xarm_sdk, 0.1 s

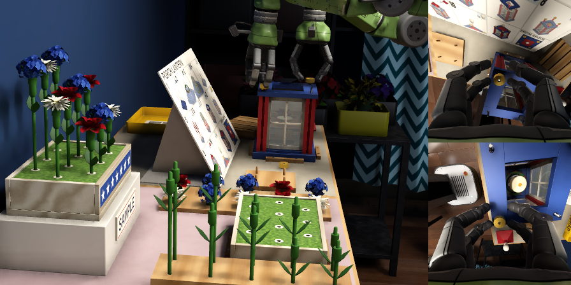R 506 -42 209, 1 7 -100, 100 -8 0, 30, tips 18 -23 146, 18 23 146, -18 22 146, -18 -22 146. L 646 65 210, 7 2 -100, 24 -97 0, 29, tips 18 23 146, 18 -22 146, -18 -23 146, -18 23 146. Base. Camera 608 1901 537, 8 -96 -26, -100 -9 3
right.set_servo_cartesian([506.0, -42.3, 208.6, 179.8, -4.0, 85.3])
right.set_gripper_position(200)
right.move_thumb(18.1, -22.9, 146.4)
right.move_index(18.4, 22.7, 146.3)
right.move_middle(-18.4, 22.4, 146.1)
right.move_ring(-18.4, -21.9, 145.7)
left.set_servo_cartesian([645.6, 65.3, 209.6, 180.0, -4.3, 13.6])
left.set_gripper_position(196)
left.move_thumb(18.5, 23.0, 145.9)
left.move_index(18.4, -22.2, 145.8)
left.move_middle(-18.4, -23.3, 145.8)
left.move_ring(-18.4, 22.9, 146.2)
base.move(0.0, 0.0, 0.0)

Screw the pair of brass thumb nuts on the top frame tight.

right.set_servo_cartesian([498.3, -43.6, 211.9, 179.9, -4.0, 109.8])
right.set_gripper_position(188)
right.move_thumb(19.1, -22.9, 146.3)
right.move_index(18.4, 22.7, 147.3)
right.move_middle(-18.4, 23.4, 146.1)
right.move_ring(-18.4, -22.9, 146.7)
left.set_servo_cartesian([641.0, 71.8, 211.8, 180.0, -4.3, 38.1])
left.set_gripper_position(159)
left.move_thumb(18.5, 19.0, 144.9)
left.move_index(18.4, -17.2, 144.8)
left.move_middle(-18.4, -17.3, 144.8)
left.move_ring(-18.4, 15.9, 144.2)
base.move(0.1, 0.0, 0.0)
